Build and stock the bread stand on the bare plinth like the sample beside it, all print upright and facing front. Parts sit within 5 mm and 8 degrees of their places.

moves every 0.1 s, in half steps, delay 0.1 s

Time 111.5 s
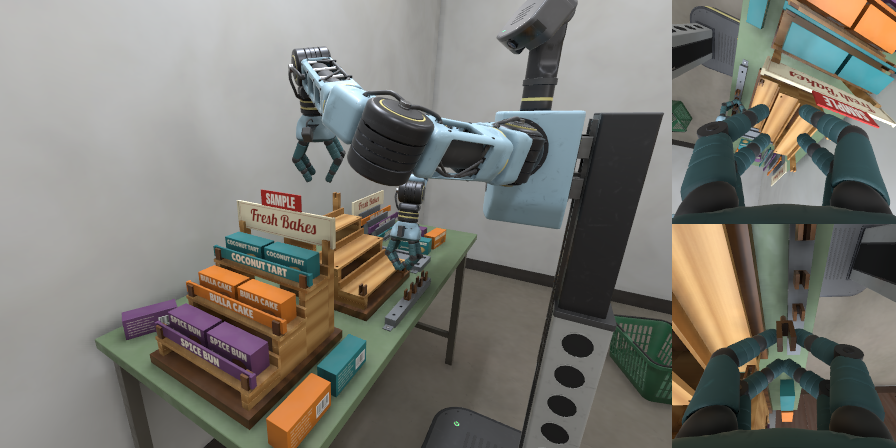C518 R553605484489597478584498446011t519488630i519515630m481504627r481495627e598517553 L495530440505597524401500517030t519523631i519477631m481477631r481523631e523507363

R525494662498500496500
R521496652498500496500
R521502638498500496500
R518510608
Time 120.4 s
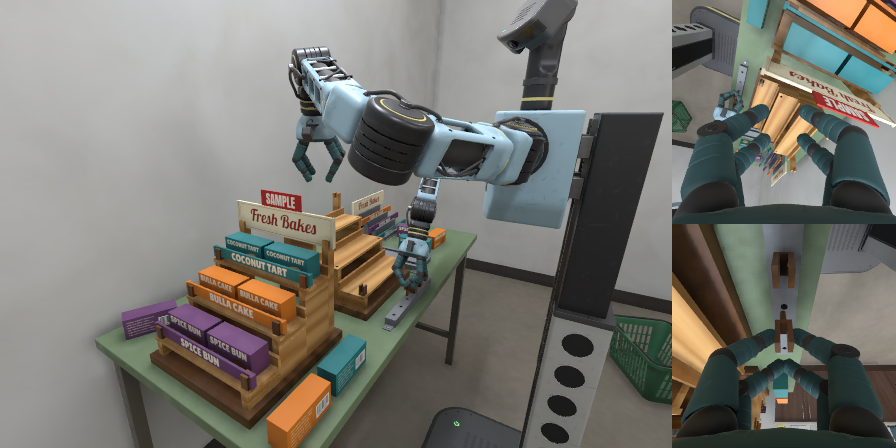C518 R555615472476590464584501446011t519486630i519514631m481505627r481495627e599531552 L495530440505597524401500517030t519523631i519477631m481477631r481523631e523507363

R424418498498498498500
R392424500
R368432499
R356438499
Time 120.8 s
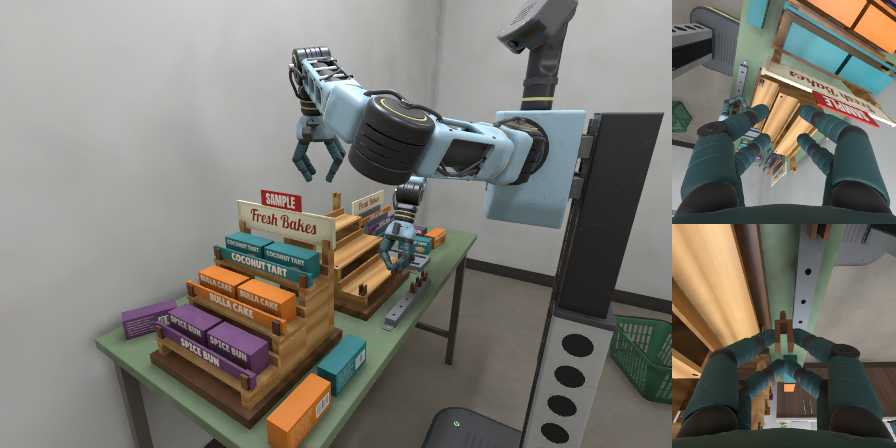C518 R542602472477590463585500447011t519486630i519514631m481505627r481495627e596522551 L495530440505597524401500517030t519523631i519477631m481477631r481523631e523507363

R354440501498500500500
R356442503496500500500
R368450503
R384462503
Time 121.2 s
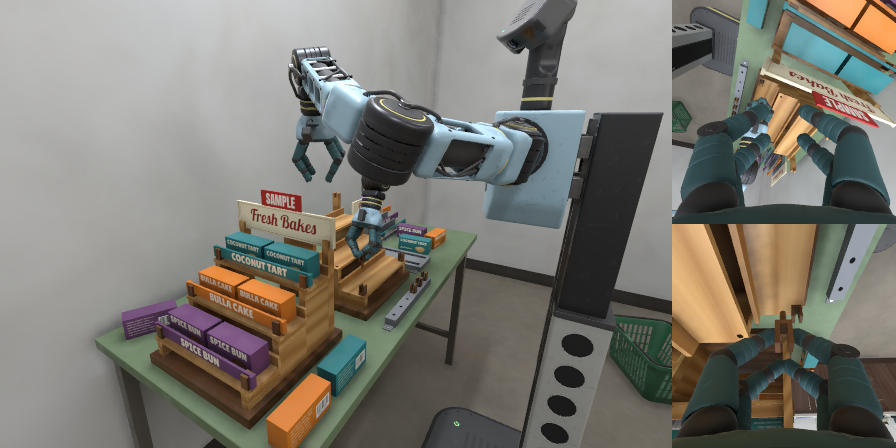C518 R518593472479590462585498447011t519486630i519514631m481505627r481495627e587521542 L495530440505597524401500517030t519523631i519477631m481477631r481523631e523507363

R412480502498500500500
R438496502e470512442
R466504502
hold
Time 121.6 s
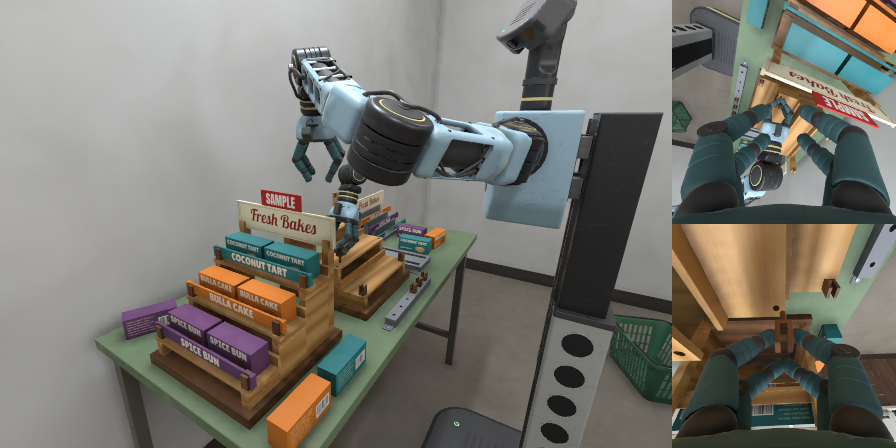C518 R503589472480590461585497448011t519486630i519514631m481505627r481495627e581524531 L495530440505597524401500517030t519523631i519477631m481477631r481523631e523507363

hold
hold
hold
hold
hold
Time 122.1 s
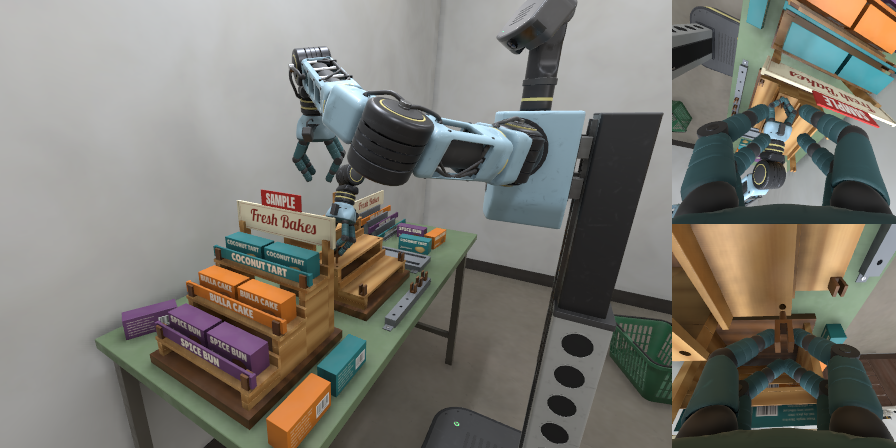C518 R502590472479590461585497447011t519486630i519514631m481505627r481495627e580524529 L495530440505597524401500517030t519523631i519477631m481477631r481523631e523507363

R504500500
R504504502
R504506502502498500500
R502508502
R504510500
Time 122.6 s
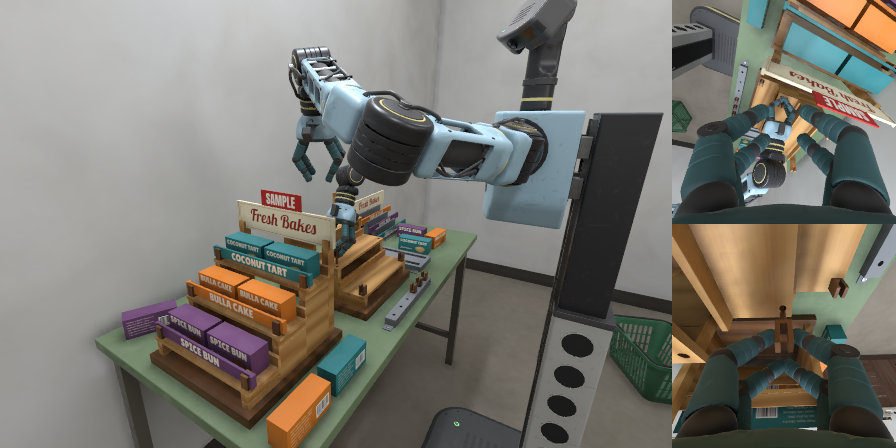C518 R502591472479590461585497448011t519486630i519514631m481505627r481495627e580524529 L495530440505597524401500517030t519523631i519477631m481477631r481523631e523507363

R504512500500500498500
R504512500
R504512502
R504510502
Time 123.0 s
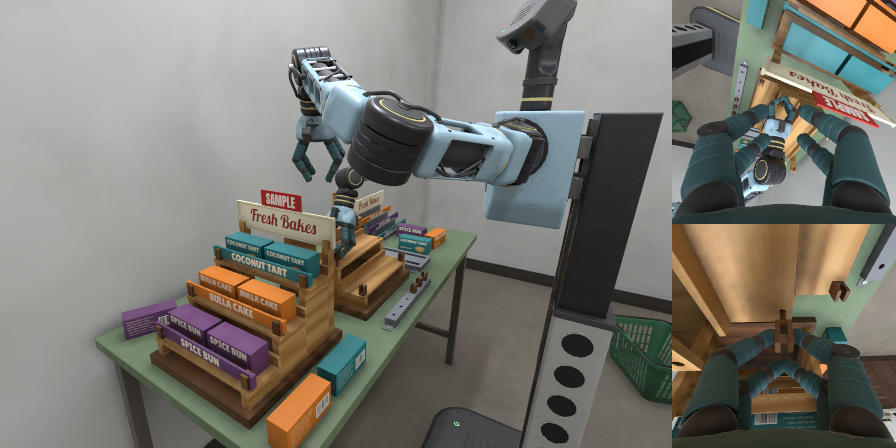C518 R502593472480590461585497448011t519486630i519514631m481505627r481495627e580525528 L495530440505597524401500517030t519523631i519477631m481477631r481523631e523507363

hold
R502502502
R500500502
R500500502
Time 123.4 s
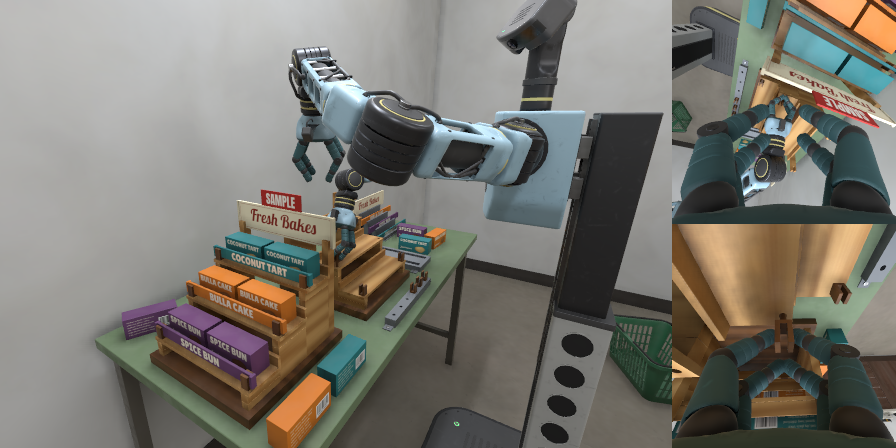C518 R502594472480590461585497448011t519486630i519514631m481505627r481495627e580526527 L495530440505597524401500517030t519523631i519477631m481477631r481523631e523507363

hold
R502502500t500522489i500463475
R504504500
R504506500
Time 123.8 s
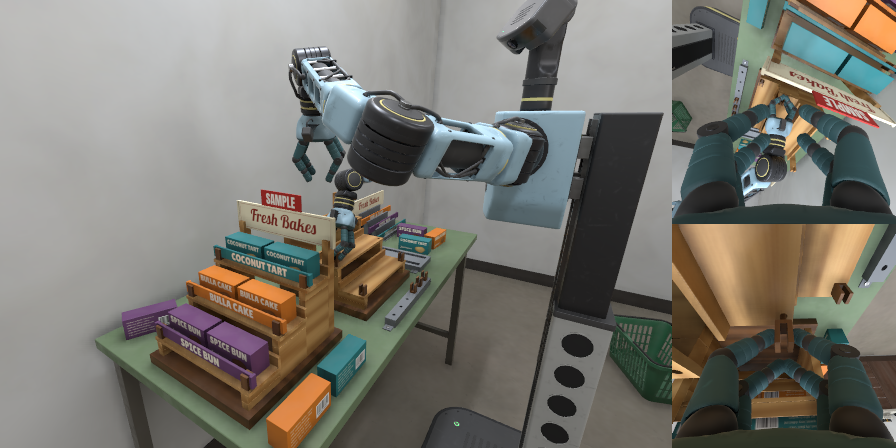C518 R502594473480590461585497448011t519486630i519514631m481505627r481495627e580526527 L495530440505597524401500517030t519523631i519477631m481477631r481523631e523507363

R504508500
R504510500
R504512500
R504512502
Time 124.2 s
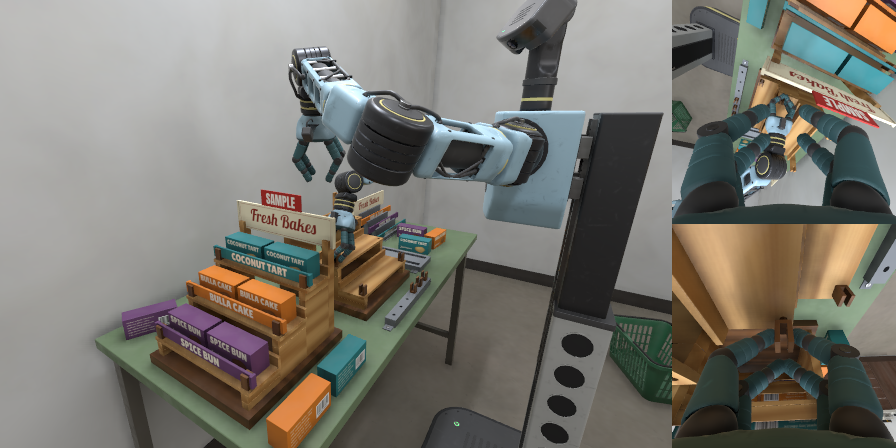C518 R502596472480590461585497448011t519486630i519514631m481505627r481495627e580528527 L495530440505597524401500517030t519523631i519477631m481477631r481523631e523507363

R504512502
R504510500
hold
hold
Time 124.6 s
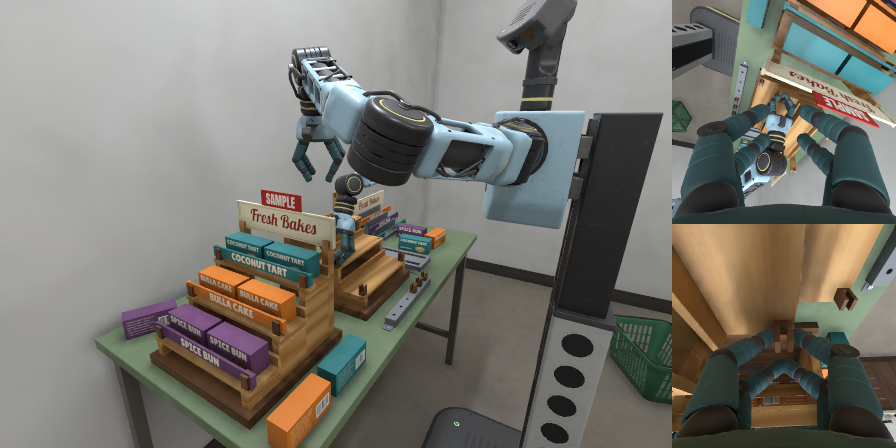C518 R502598473480590461585497448011t519486630i519514631m481505627r481495627e580528526 L495530440505597524401500517030t519523631i519477631m481477631r481523631e523507363

hold
Rt500517493i500471483m500480488r500520488
Rt500506498i500489496m500493497r500507497
Rt500499500i500501500m500501500r500499500
Rt500497500i500503500m500503500r500497500
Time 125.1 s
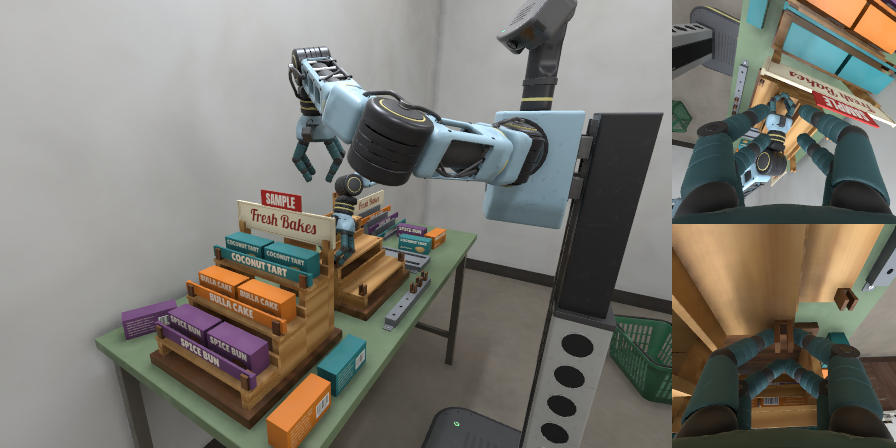C518 R502598472480590461585497448012t518485630i519514631m481506628r481494628e580529526 L495530440505597524401500517030t519523631i519477631m481477631r481523631e523507363

Rt500495500i500505500m500505500r500495500
Rt500493500i500507499m500511501r500490501
Ri500506500m500512502r500489502
Rt500498500i500504500m500510502r500490502
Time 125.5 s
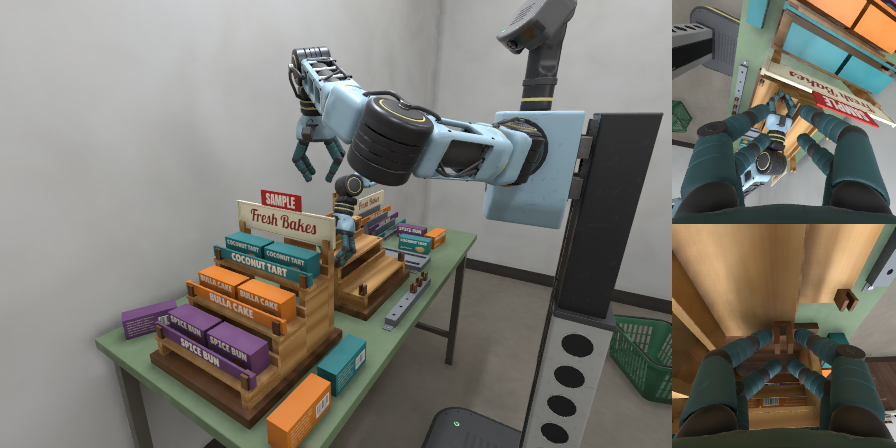C518 R502598472480590461585497448026t518478630i519521631m481515629r481486629e580529526 L495530440505597524401500517030t519523631i519477631m481477631r481523631e523507363

R502496502t500500501m500507502r500493502
R502482502
R504466502t500500501m500503501r500497501
R506450500502500500500
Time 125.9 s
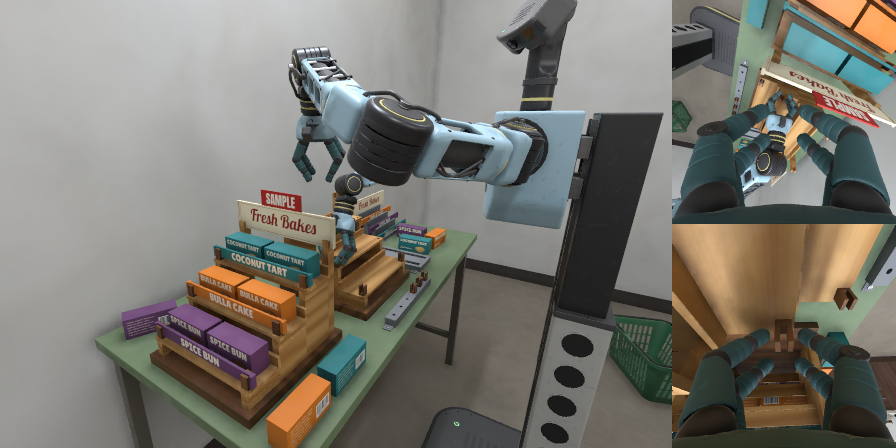C518 R502596473480590461585497448028t518478631i519522631m481521631r481479631e580528527 L495530440505597524401500517030t519523631i519477631m481477631r481523631e523507363

R514442502
R534450506504500498500r500499500e510460532
R558464510506500498500
R588492516510500496500
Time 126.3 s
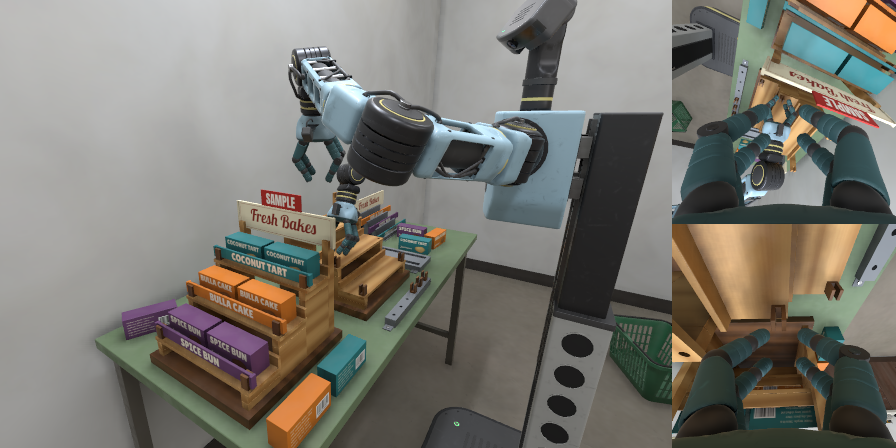C518 R504589473480591463585497448028t518478631i519522631m481522631r481478631e580524530 L495530440505597524401500517030t519523631i519477631m481477631r481523631e523507363

R612516521510500494500
R630538523510502494500e544482568
R638554523510502494500e544484562
R640570521510500494500
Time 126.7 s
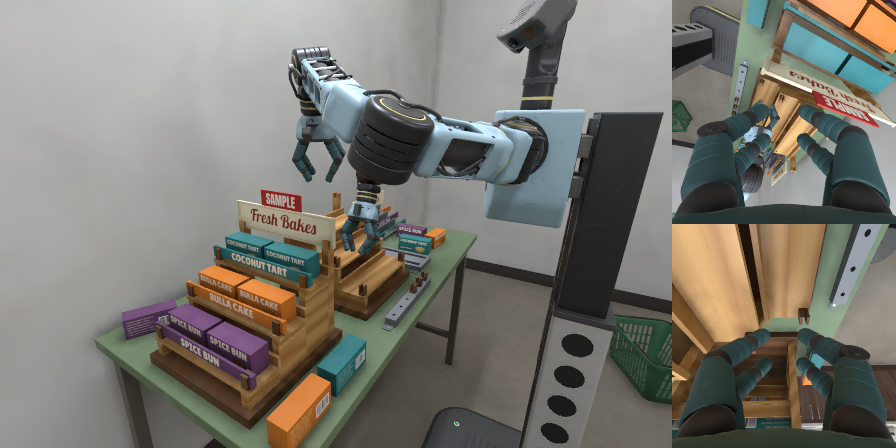C518 R521591476481593469585499447028t518478631i519522631m481522631r481478631e586518540 L495530440505597524401500517030t519523631i519477631m481477631r481523631e523506363

R640578519510500492500
R638576517512500492500
R638568515512500492500
R626554513510500494500
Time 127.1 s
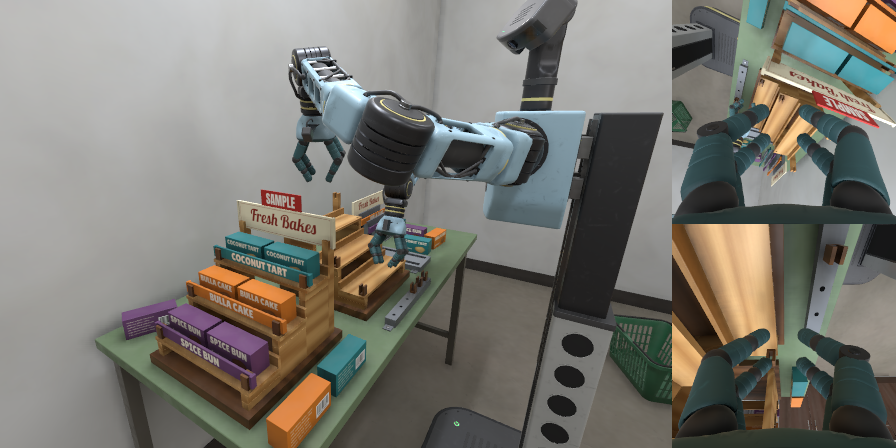C518 R543603480484595474584500446028t518478631i519522631m481522631r481478631e593518548 L495530440505597524401500517030t519523631i519477631m481477631r481523631e523507363

R610540514508500494500
R580530510
R552524506
R528518504
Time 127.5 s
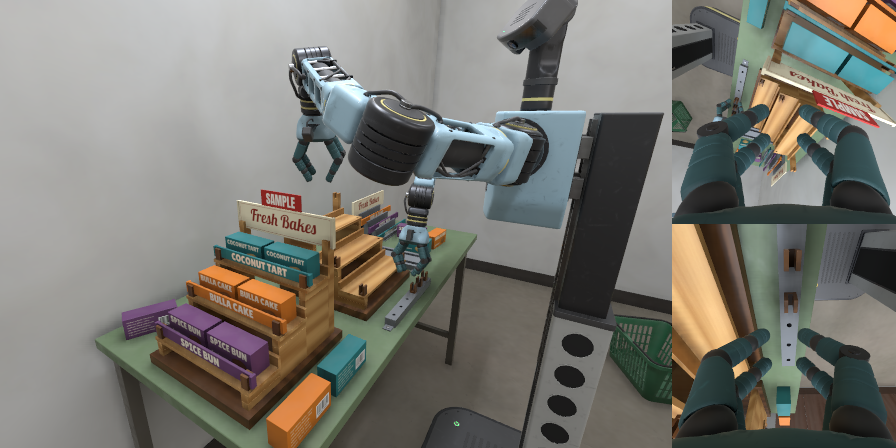C518 R560610482486597478584500446028t518478631i519522631m481522631r481478631e597520553 L495530440505597524401500517030t519523631i519477631m481477631r481523631e523507363

R516512502
hold
hold
hold
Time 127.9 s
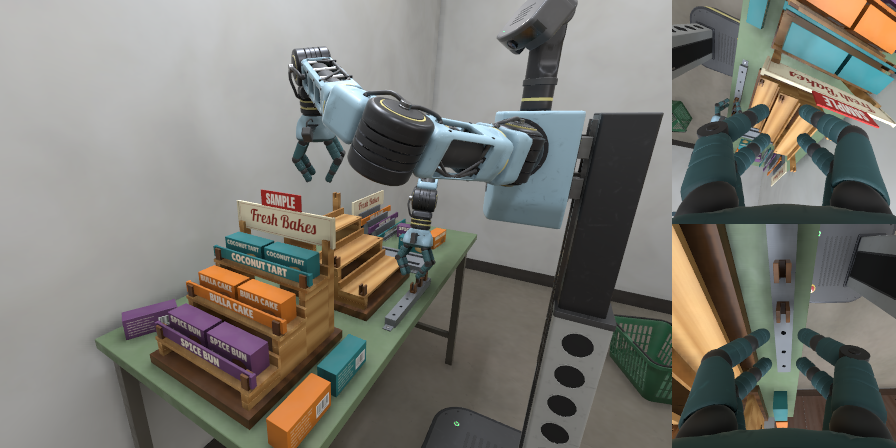C518 R562612482487597479584499446028t518478631i519522631m481522631r481478631e598521553 L495530440505597524401500517030t519523631i519477631m481477631r481523631e523507363

hold
R502512500502500500500e492504492
R502528500e490512490
R502548500e488528484
R502558500t500501500e492536486
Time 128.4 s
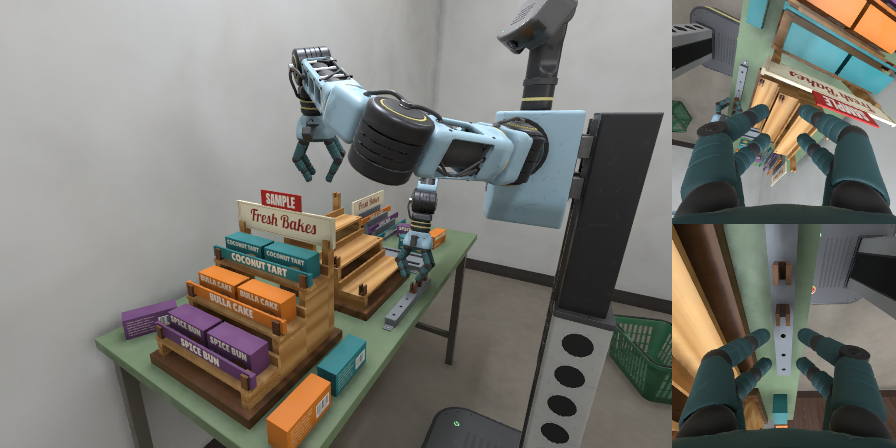C518 R562615482487597479584500446028t518478631i519522631m481522631r481478631e598522552 L495530440505597524401500517030t519523631i519477631m481477631r481523631e523507363

R502558500t500505498i500494498m500493498r500506498e492534486
R502546502t500502500i500497500m500498500r500503500
R504530502t500506498i500492498m500491498r500508498
R504514500t500499501i500502501m500501501r500498501
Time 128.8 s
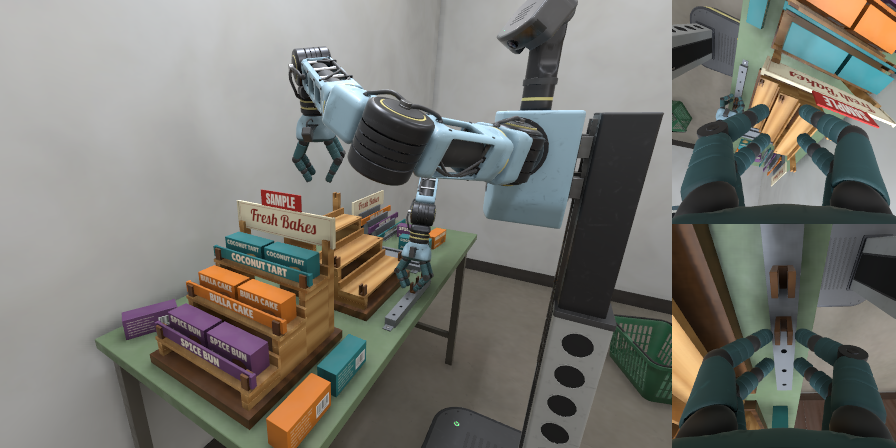C518 R562624482487597479584500446022t518481631i519519630m481519630r481481630e596527550 L495530440505597524401500517030t519523631i519477631m481477631r481523631e523507363

Ri500501501r500499501
Rt500503501i500498501m500498501r500502501
Rr500503501
Rt500505500m500495500r500504500
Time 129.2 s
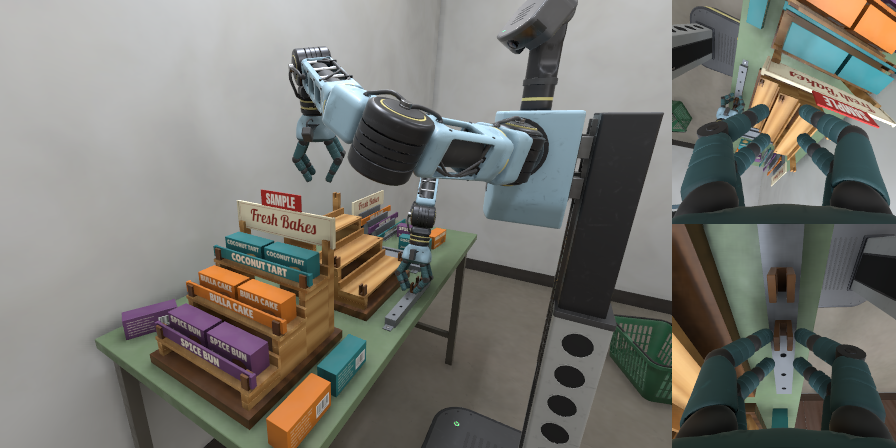C518 R562625482487597480584500446019t518482631i519518631m481517631r481482631e596528550 L495530440505597524401500517030t519523631i519477631m481477631r481523631e523507363

Rt500503500i500496500m500495500r500504500
Rt500500499i500501500r500505500
Rt500510495i500485494m500487494r500514494
Rt500520490i500472485m500475485r500526485
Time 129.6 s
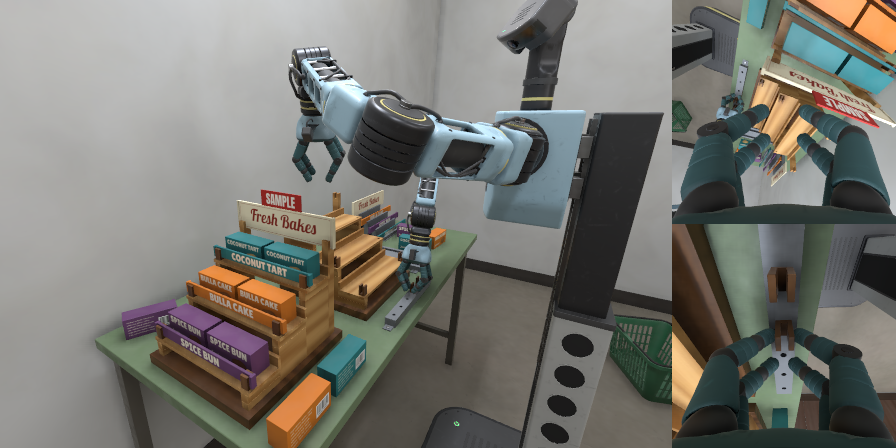C518 R562625482487597480584500446016t518484631i519517631m481512631r481487631e596528550 L495530440505597524401500517030t519523631i519477631m481477631r481523631e523507363

Rt500524487i500464478m500469479r500531479
Rt500523488m500475482r500525483
Rt500523488i500464477m500474482r500525482
Rt500524488i500463476r500526482
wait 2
R502484500
R502464500
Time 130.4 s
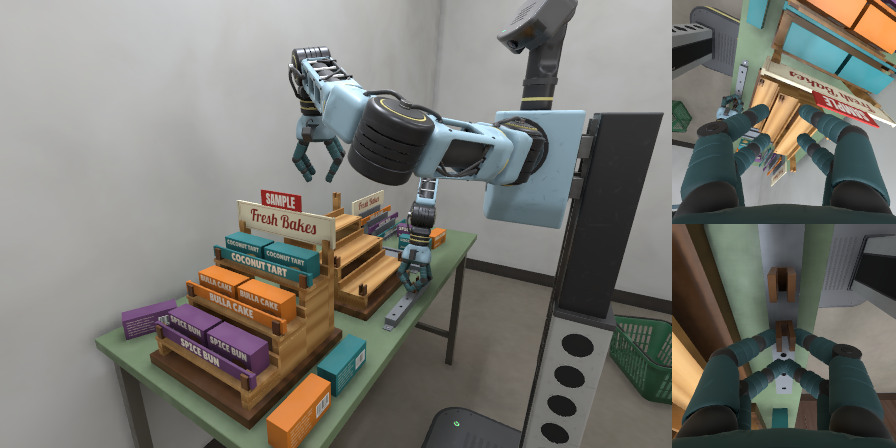C518 R562625482487597480584500446011t518487630i519515630m481505627r481495627e596528550 L495530440505597524401500517030t519523631i519477631m481477631r481523631e523507363

R502440502
R502422504t500523488i500464477r500525483
R496412522
R488410544498500498500
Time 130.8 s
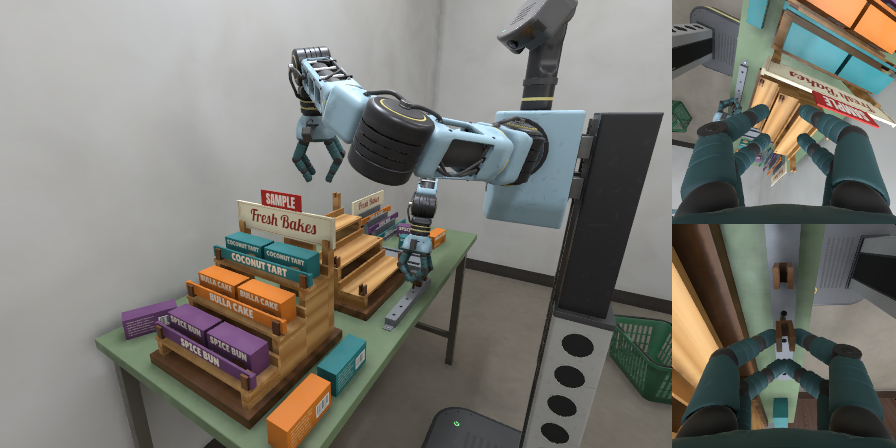C518 R562615482487597480584500446011t518487630i519515630m481505627r481495627e597523552 L495530440505597524401500517030t519523631i519477631m481477631r481523631e523507363

R476414578t500522489m500475483
R464420606496502496500
R455430626
R447438636496500496500
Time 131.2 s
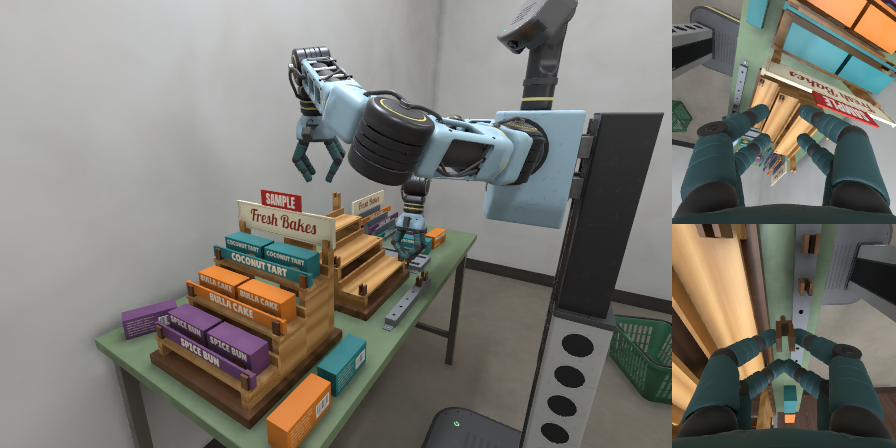C518 R557602495488597479584498446011t518487630i519515630m481505627r481495627e605513558 L495530440505597524401500517030t519523631i519477631m481477631r481523631e523507363

R437444636496500496500
R433450632e526494512
R435456620498500498500e510494504
R442466606498500498500e500500500
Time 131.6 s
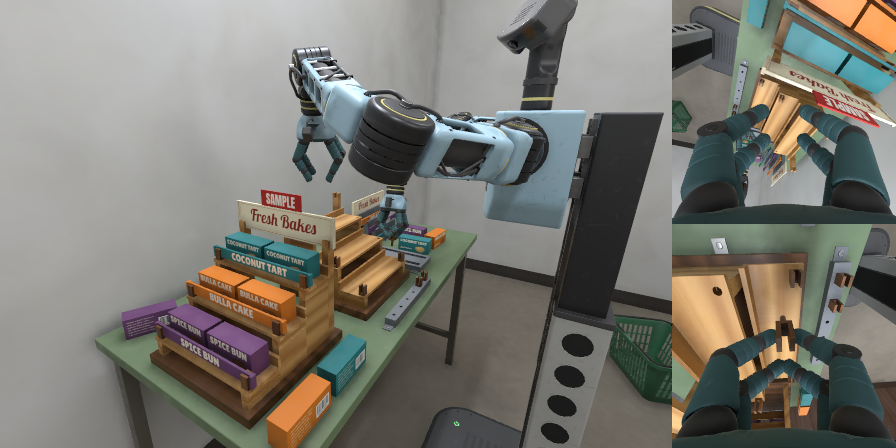C518 R547593517490597477584495446011t518487630i519515630m481505627r481495627e614510563 L495530440505597524401500517030t519523631i519477631m481477631r481523631e523507363

R456482584e494508498
R470498560e490508496
R486504536500500500500
R494504516
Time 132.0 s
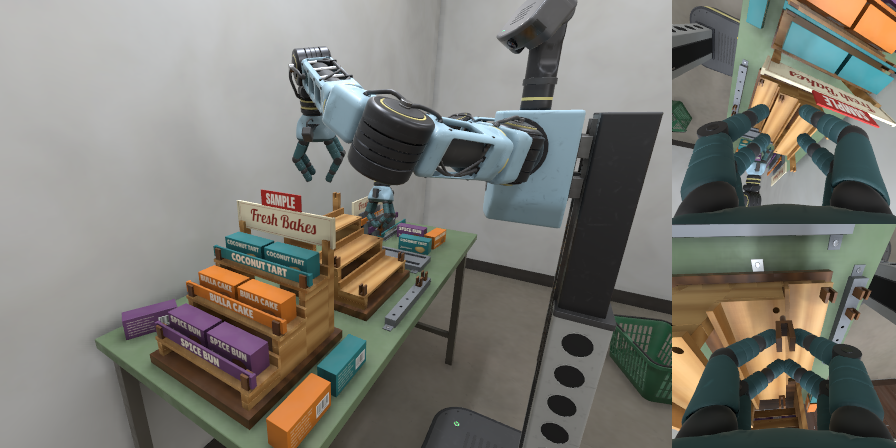C518 R539590531492597475584493446011t518487630i519515630m481505627r481495627e614510563 L495530440505597524401500517030t519523631i519477631m481477631r481523631e523507363

hold
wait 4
R502500500
R502504500
R502506498502500500500
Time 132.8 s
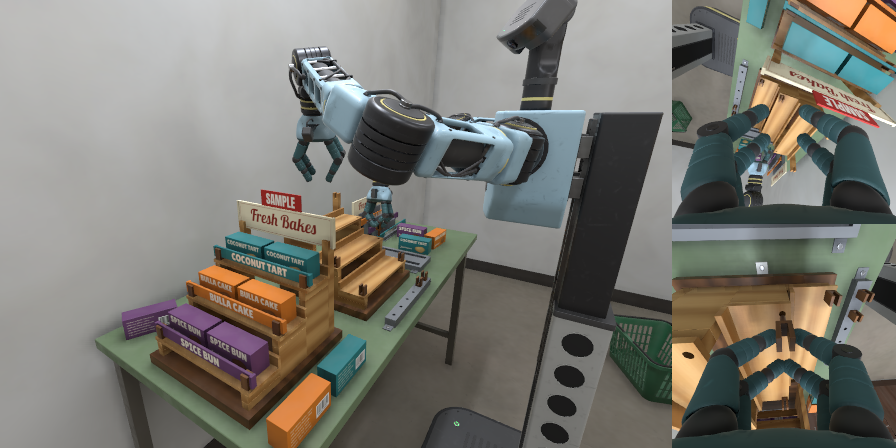C518 R539591532491597475584494446011t518487630i519515630m481505627r481495627e613511563 L495530440505597524401500517030t519523631i519477631m481477631r481523631e523507363

R502508498
R502510498
R502510500
R502512500
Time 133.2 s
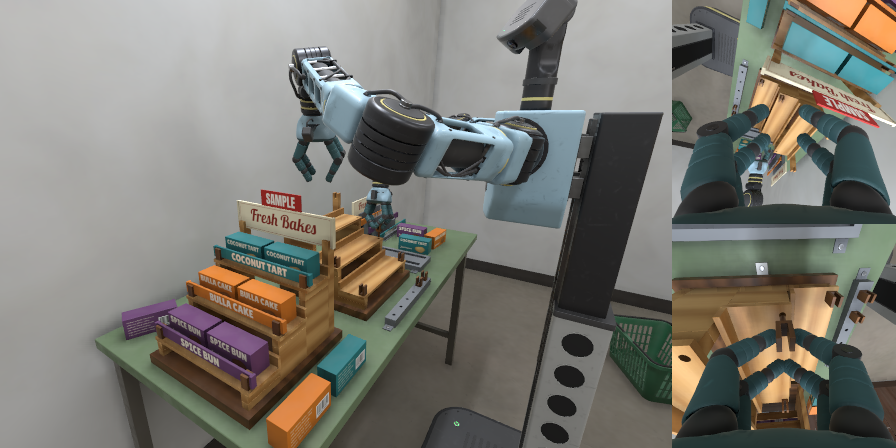C518 R539592531492597476584494446011t518487630i519515630m481505627r481495627e613511563 L495530440505597524401500517030t519523631i519477631m481477631r481523631e523507363

R502512500
R504510500
R504508500
R502504498
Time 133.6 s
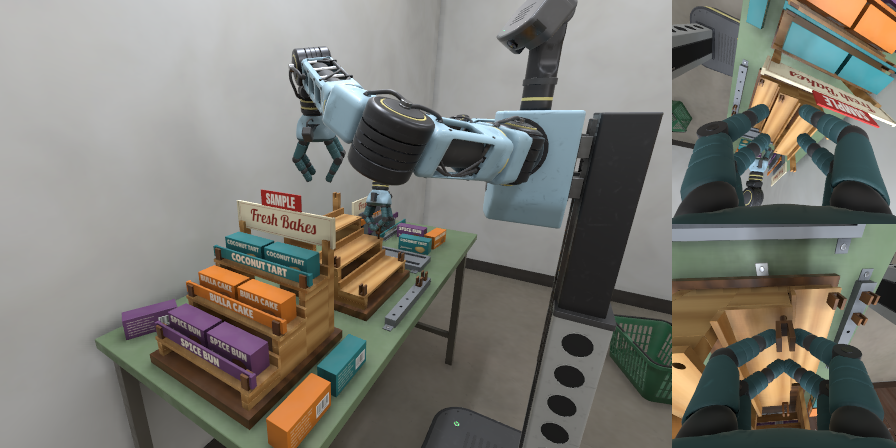C518 R539594531492597476584494446011t518487630i519515630m481505627r481495627e612512563 L495530440505597524401500517030t519523631i519477631m481477631r481523631e523507363

R502502496
hold
R502500498
R502502500
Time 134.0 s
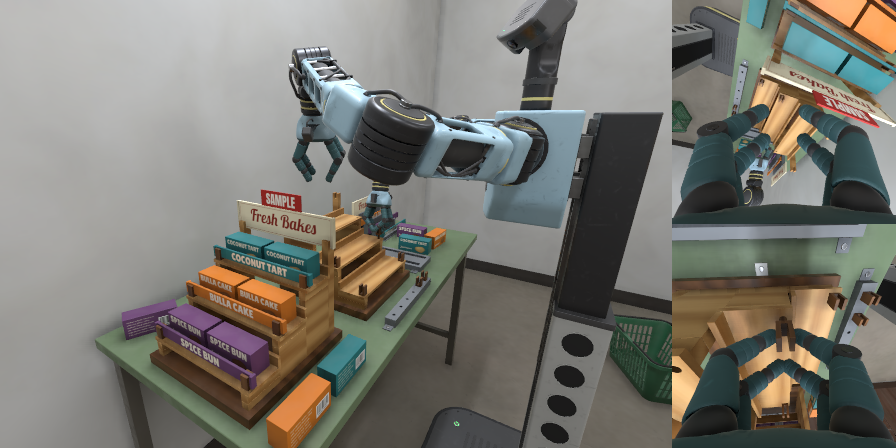C518 R539595531492597476584494446011t518487630i519515630m481505627r481495627e612512562 L495530440505597524401500517030t519523631i519477631m481477631r481523631e523507363

R502504500
R502506500
R502510500
R502512500
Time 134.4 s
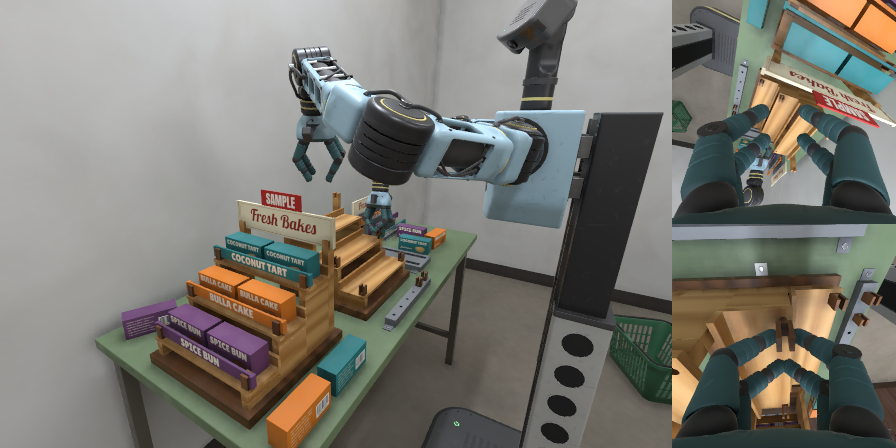C518 R539596531492597476584494446011t518487630i519515630m481505627r481495627e612513562 L495530440505597524401500517030t519523631i519477631m481477631r481523631e523507363

R504512500t500521490i500464476r500524484
R502512500
R502512500
R502510500
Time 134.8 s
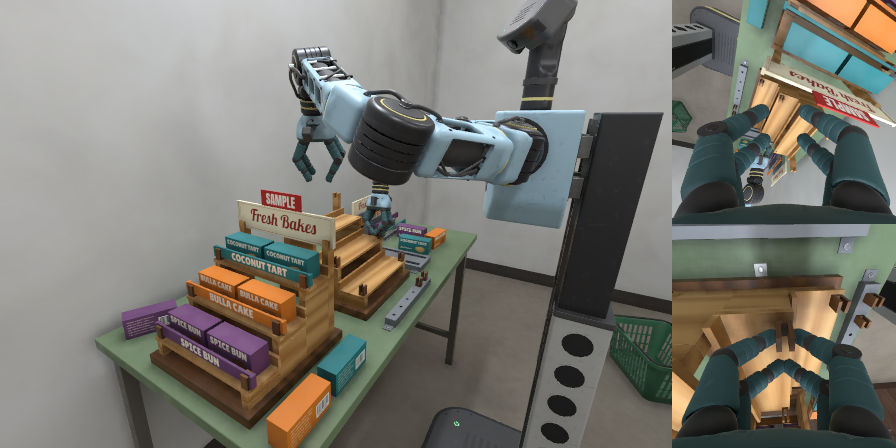C518 R539597531492597476584494446011t518487630i519514630m481505627r481495627e612514562 L495530440505597524401500517030t519523631i519477631m481477631r481523631e523507363

hold
hold
hold
hold
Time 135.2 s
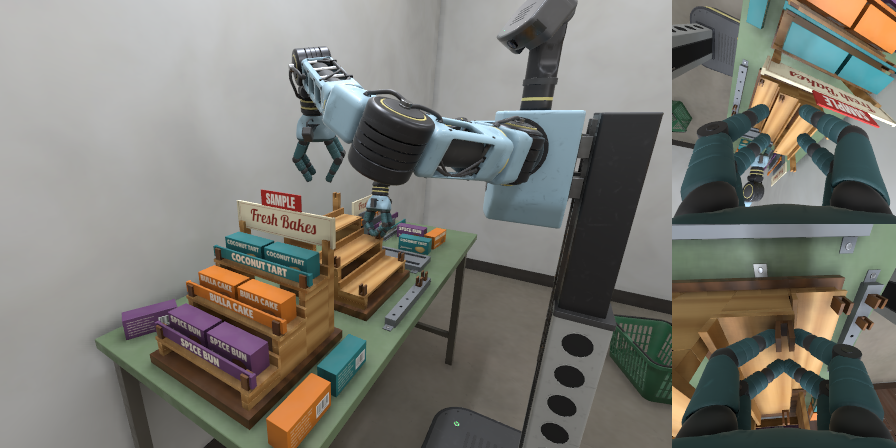C518 R539599531492597476584494446011t518487630i519514630m481505627r481495627e611515562 L495530440505597524401500517030t519523631i519477631m481477631r481523631e523507363

Rt500511496i500480491m500487493r500513493
Rt500501500i500501500m500499500r500499500
Rt500498500i500502500m500502500r500498500
Rt500496500i500504500m500504500r500496500
Rt500493500i500506500m500510501r500492501
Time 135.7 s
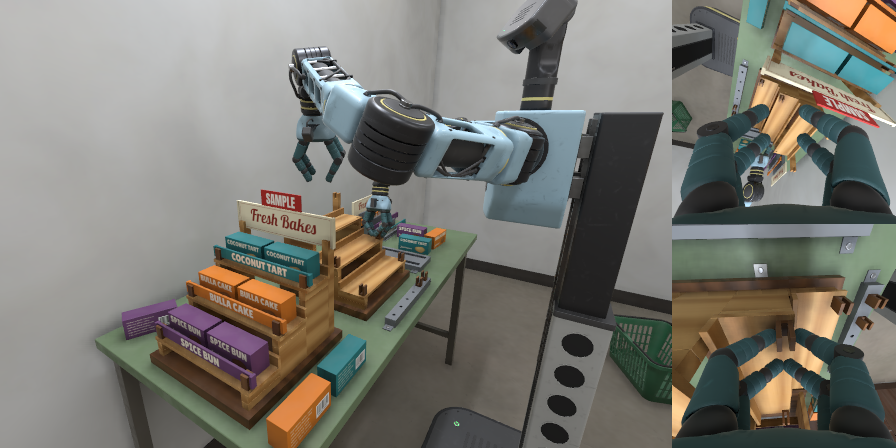C518 R539599531492597476584494446016t518485630i519517631m481507628r481492628e611515562 L495530440505597524401500517030t519523631i519477631m481477631r481523631e523507363

Rt500492500i500507500m500512502r500489502
Rt500495501i500503501m500511503r500489503
Ri500501500m500508502
R502492500r500495501
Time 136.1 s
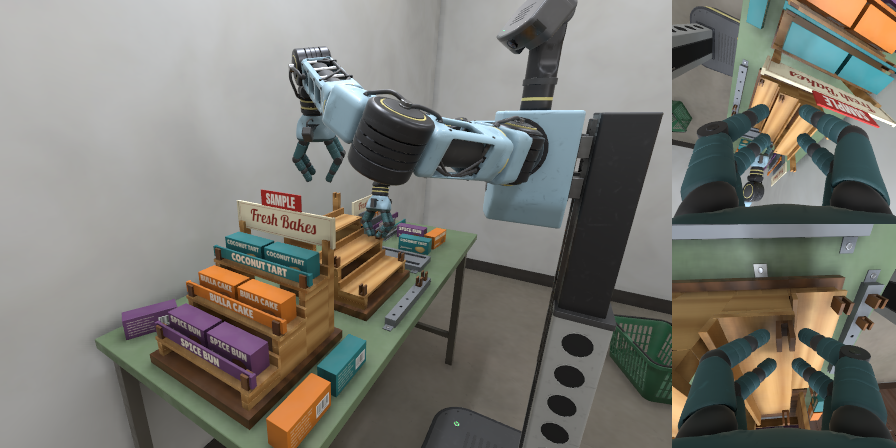C518 R539599531492597476584494446029t518478631i519523631m481518630r481482630e611515562 L495530440505597524401500517030t519523631i519477631m481477631r481523631e523507363

R502476500m500503501r500497501
R504456498m500503501r500497501
R506440494e512468504
R516438480r500499500
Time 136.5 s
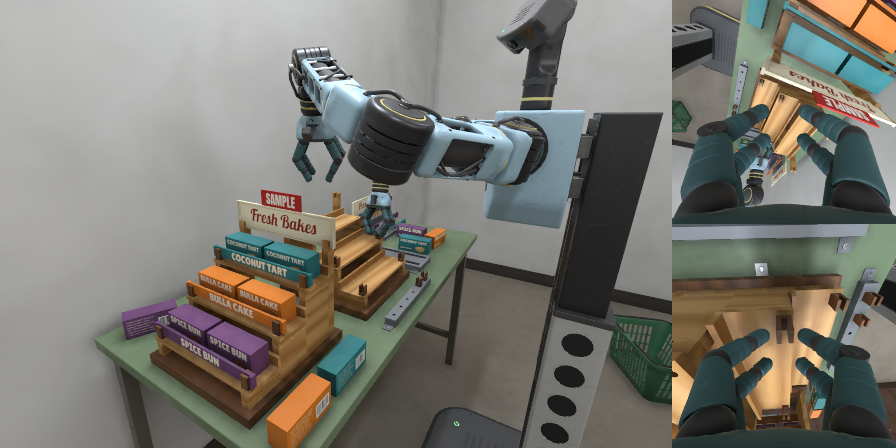C518 R539595531491597476584494446028t518478631i519522631m481521631r481478631e612513562 L495530440505597524401500517030t519523631i519477631m481477631r481523631e523507363

R530450460502500502500
R548474436
R566502412502498502500
R578530398502498502500e506492502
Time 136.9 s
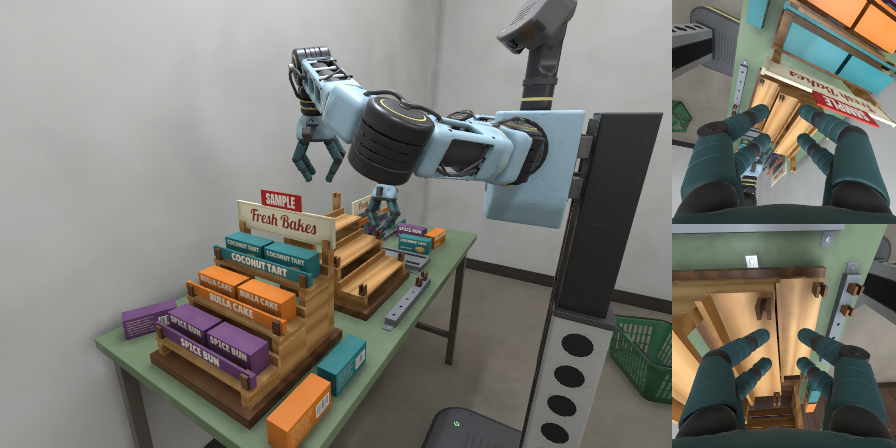C518 R543587524490597478584496446028t518478631i519522631m481522631r481478631e615508563 L495530440505597524401500517030t519523631i519477631m481477631r481523631e523507363

R586554392502498504500
R588572394
R588584400
R582586410500500502500
